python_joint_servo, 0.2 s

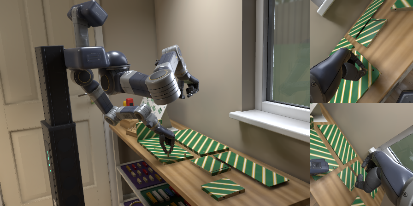R joints 83 91 -66 123 88 -76 27, 403 -259 1093, 0 0 -100, 96 26 0, 11, tips 18 28 106, 18 66 108, 7 43 74, -10 40 66, -22 39 60. L joints -4 34 -75 92 4 -77 54, 362 -146 818, 0 0 -100, -86 50 0, 0, tips 16 -38 124, 16 -56 125, 6 -46 63, -10 -43 56, -22 -42 51. Torso joints 590. Base. Camera -383 -1216 1330, 53 83 -20, 83 -55 -6
right.servo_j([1.442, 1.595, -1.160, 2.144, 1.530, -1.324, 0.470])
right.gripper.move(0.011)
right.move_thumb(0.018, 0.028, 0.106)
right.move_index(0.018, 0.066, 0.108)
right.move_middle(0.007, 0.043, 0.074)
right.move_ring(-0.010, 0.040, 0.066)
right.move_little(-0.022, 0.039, 0.060)
left.servo_j([-0.071, 0.598, -1.317, 1.602, 0.074, -1.343, 0.937])
left.gripper.move(0.000)
left.move_thumb(0.016, -0.038, 0.124)
left.move_index(0.016, -0.056, 0.125)
left.move_middle(0.006, -0.046, 0.063)
left.move_ring(-0.010, -0.043, 0.056)
left.move_little(-0.022, -0.042, 0.051)
torso.move(0.590)
base.move(0.000, 0.000, 0.000)

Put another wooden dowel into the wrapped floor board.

right.servo_j([1.444, 1.594, -1.160, 2.144, 1.530, -1.324, 0.469])
right.gripper.move(0.012)
right.move_middle(0.007, 0.044, 0.074)
right.move_little(-0.021, 0.039, 0.060)
left.servo_j([-0.137, 0.613, -1.302, 1.581, 0.070, -1.375, 0.968])
left.move_thumb(0.018, -0.049, 0.121)
left.move_index(0.018, -0.044, 0.122)
